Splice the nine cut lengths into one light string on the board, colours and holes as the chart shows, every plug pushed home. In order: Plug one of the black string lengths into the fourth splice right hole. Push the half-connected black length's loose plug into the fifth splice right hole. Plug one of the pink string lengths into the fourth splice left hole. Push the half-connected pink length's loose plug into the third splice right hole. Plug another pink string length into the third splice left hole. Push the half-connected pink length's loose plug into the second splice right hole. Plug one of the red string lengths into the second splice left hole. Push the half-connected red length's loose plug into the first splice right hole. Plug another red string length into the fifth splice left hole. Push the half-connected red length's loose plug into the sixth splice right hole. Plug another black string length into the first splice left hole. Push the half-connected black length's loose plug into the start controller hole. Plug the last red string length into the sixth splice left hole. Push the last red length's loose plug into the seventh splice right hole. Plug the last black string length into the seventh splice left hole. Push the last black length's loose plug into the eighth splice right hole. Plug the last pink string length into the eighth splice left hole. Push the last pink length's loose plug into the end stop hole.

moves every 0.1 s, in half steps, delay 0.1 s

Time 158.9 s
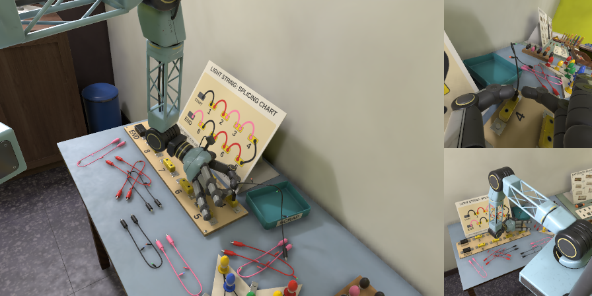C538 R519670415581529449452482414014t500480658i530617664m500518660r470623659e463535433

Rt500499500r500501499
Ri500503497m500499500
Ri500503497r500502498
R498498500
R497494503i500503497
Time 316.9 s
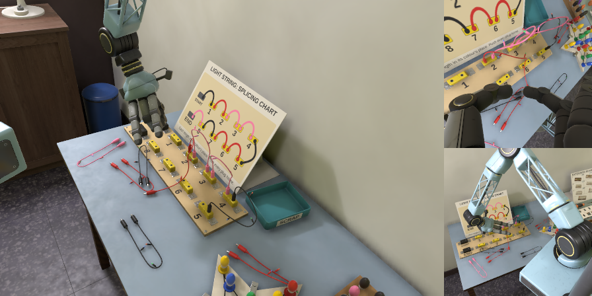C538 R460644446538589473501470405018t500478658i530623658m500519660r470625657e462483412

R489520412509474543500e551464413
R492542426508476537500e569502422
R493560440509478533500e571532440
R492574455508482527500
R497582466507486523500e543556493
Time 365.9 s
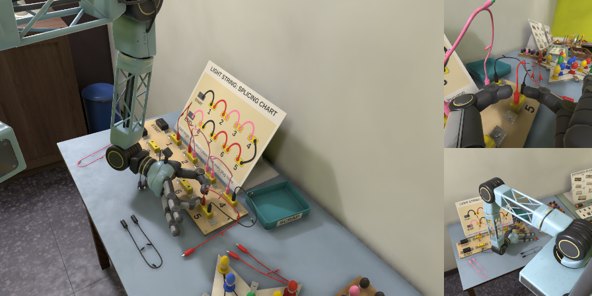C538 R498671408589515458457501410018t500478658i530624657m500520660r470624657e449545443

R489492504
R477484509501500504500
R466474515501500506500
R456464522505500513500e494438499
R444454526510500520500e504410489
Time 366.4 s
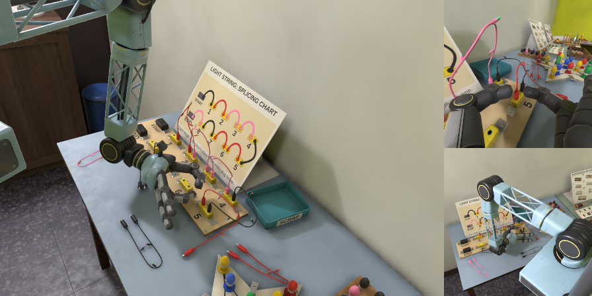C538 R492666411589519458457500410018t500478658i530625657m500520660r470624657e447540444

R440448527514500526500e508394480
R439446529512500528500e507390474
R458462521509502521500
R483484508
hold
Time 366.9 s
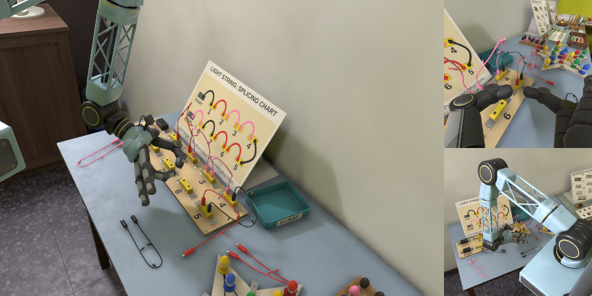C538 R478655417583540461457501410018t500478658i530625656m500520660r470624657e448515439

R500502500
hold
hold
hold
R506474478499498516500
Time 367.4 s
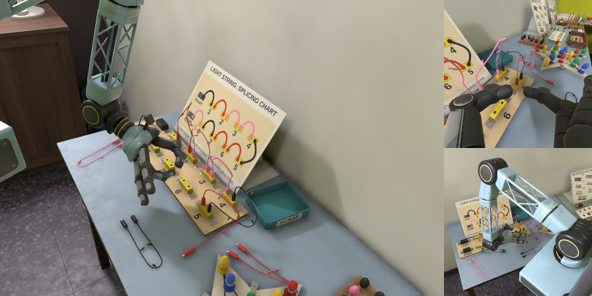C538 R478655417583540461457501410018t500478658i530625656m500520660r470624657e448515439

R511450457501494533500
R520444439503492540500
R522456430501492545500e565380384
R521468428502492547500e556386380
R524480421503490544500e524396401
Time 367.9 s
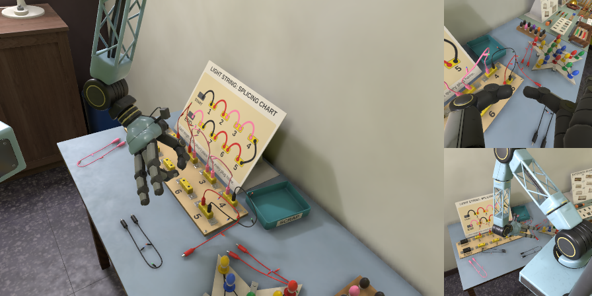C538 R481645404568565466464489407018t500478658i530625656m500520660r470624657e459491420

R524490419505488544500e511412410
R520504422505488544500
R522514422505488544500
R521534428507488541500
R518554441508488535500
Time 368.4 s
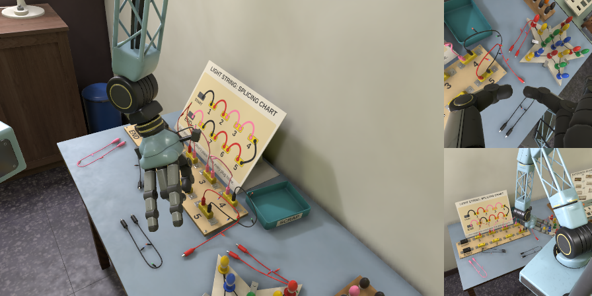C538 R486646383541588476481482403018t500478658i530625656m500520660r470624657e468471394

R515574456506490529500
R512586469505494523500e576568453
R508588478506496517500e572580462
R503584485504496511500e563580470
R502556491
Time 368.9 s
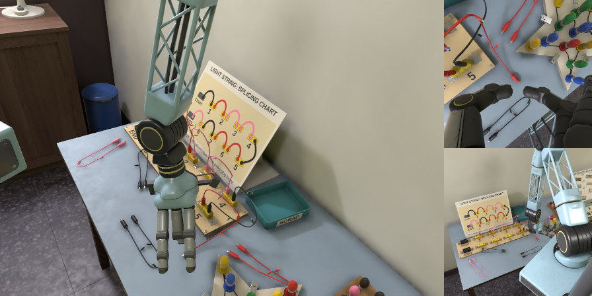C538 R489668374521596483492484402018t500478658i530625656m500520660r470624657e486484379

R501522496
hold
R498498500
hold
hold
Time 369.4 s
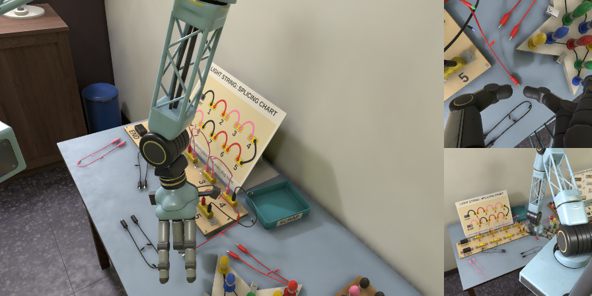C538 R489673373520597484493485401018t500478658i530625656m500520660r470624657e491492377

hold
R514512509496488501500
R530526518490476500500
R531532520488474501500
R524532515490480500500
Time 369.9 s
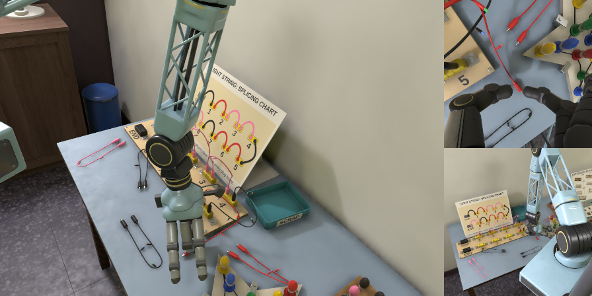C538 R493677375522596482504480402018t500478658i530625656m500520660r470624657e490494383

R516534507494488499500
R507536503498494498500
R500530502
R500522500
R500512500
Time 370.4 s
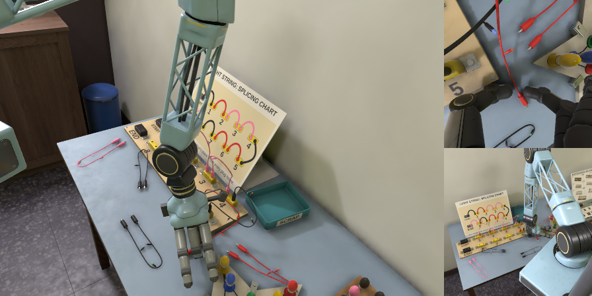C538 R496685377523595480512477404018t500478658i530625656m500520660r470624657e490504391

hold
hold
R500504498t500501501m500498500
Rt500504501m500495500
hold
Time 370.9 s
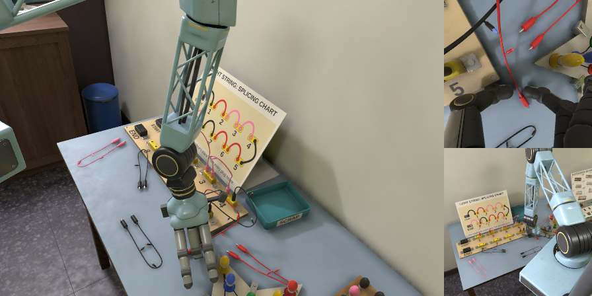C538 R496686377524595481512478403016t500479657i530625656m500519660r470624657e491504389

R499502496t500504501m500495500
Rt500504500m500495500
Rt500504500m500495500
Rt500504500m500495500
Rt500504500m500495500
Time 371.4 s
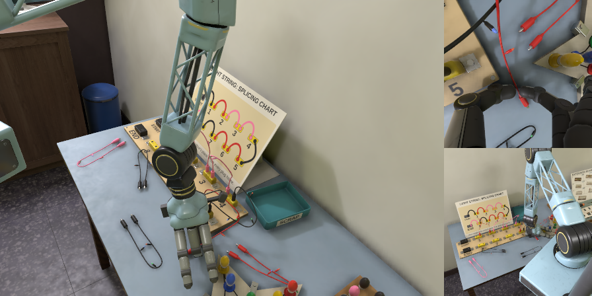C538 R496686377524595481512477403003t500485658i530625656m500511660r470624657e491505390

Rt500504500m500496500
R500500500t500504500m500495500
R500490500t500504500m500495500
R500476500t500505499m500495499
R498460500t500501499m500498499
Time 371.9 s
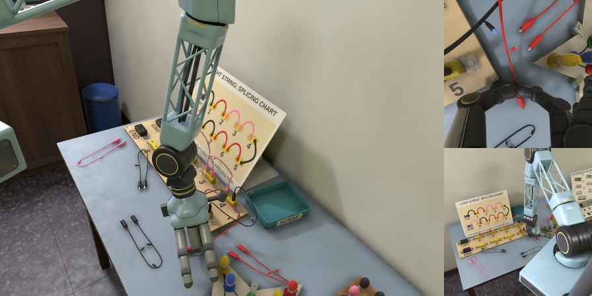C538 R496684377524595480512477403000t500488659i530625656m500507662r470624657e490504391

R500446500t500508495i500496503m500487492r500497503
R500434500t500514490i500493506m500478484r500493506e465434501
R500432500t500518487i500493506m500471478r500493506e462432502
R500458500t500518487i500492506r500492506e472458504
R500488500i500492506r500492506e489488504
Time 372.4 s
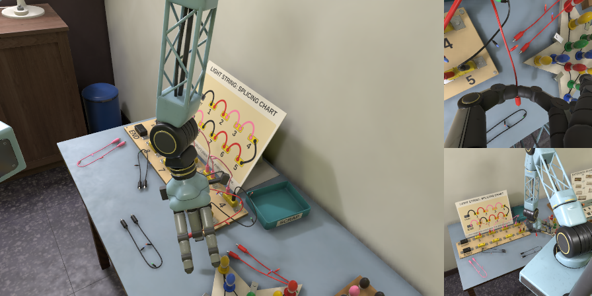C538 R496669377524595480512477403000t500489659i530619662m500506661r470618662e483489391

Ri500492506r500492506e497500505
R500500500i500492505r500492505
Ri500492505r500492505
Ri500492505r500492505
Ri500492505r500492505
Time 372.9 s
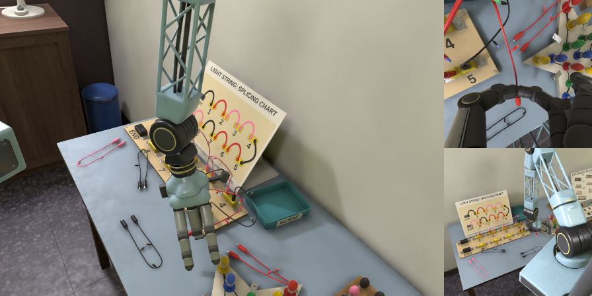C538 R495668377524595480512477404000t500489659i530607670m500506661r470607670e481487391

Ri500492504r500492504
Ri500493504r500495502
Ri500494503r500497501
Rr500496501
R498500498500500498500
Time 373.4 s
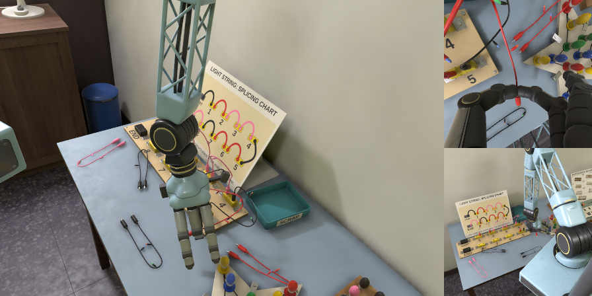C538 R496668377524595480512477404000t500489659i530596676m500506661r470597675e481487391

R472496496499502486500e501508506
R442490496500506471500e491520535
R429486505502506461500e476538569
R435486520502506454500e466556591
R444486533504506452500
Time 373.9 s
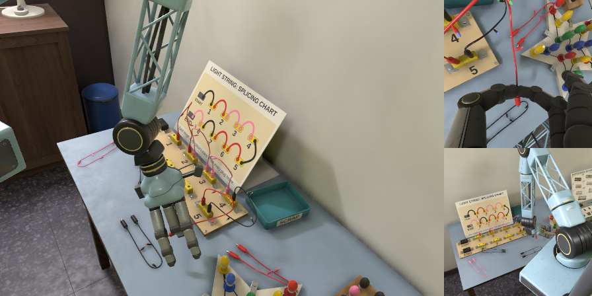C538 R485666377543588479503475403000t500489659i530595676m500506661r470594676e479491398

R456484550503506448500
R467484566505506446500
R474484577504506444500
R478482580506504441500e397592612
R485482583508502441500e400592595
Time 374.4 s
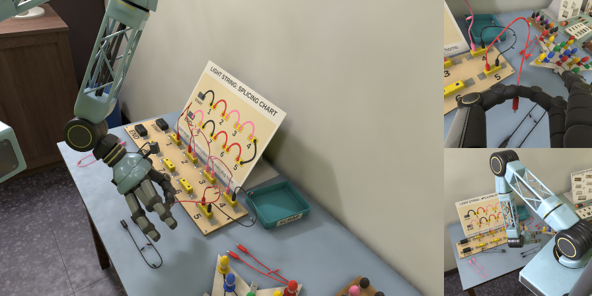C538 R476661393578559479487482402000t500489659i530595676m500506661r470594676e462510428

R494484587508502441500e405590580
R509488588507502445500e415580563
R525490587508500449500e436574544
R537498578505498458500e453568530
R541510565505498466500e466564522
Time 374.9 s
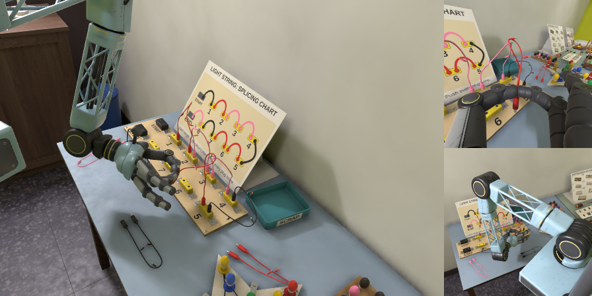C538 R479656416596518480481497402000t500489659i530595676m500506661r470594676e440531447

R535522548505498476500e478566513
R523536530503498485500e488564509
R511532514500498492500
R503516505
hold
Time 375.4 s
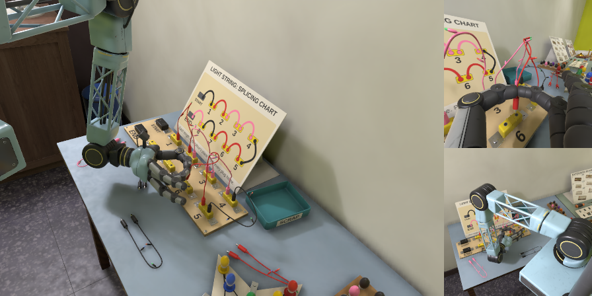C538 R486662426598502481481502402000t500489659i530595676m500506661r470594676e435546450

hold
hold
hold
hold
R505506495
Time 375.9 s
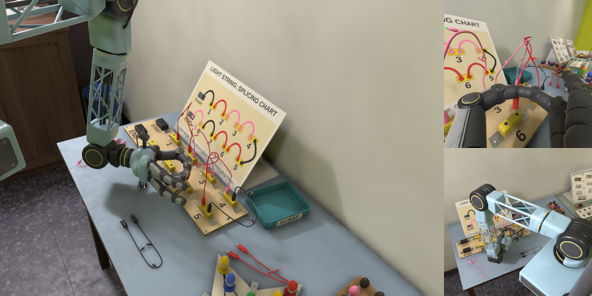C538 R486662426598502482482502402000t500489659i530595676m500506661r470594676e434547450

R510512492
R509516492
R505514495
R502508498
hold
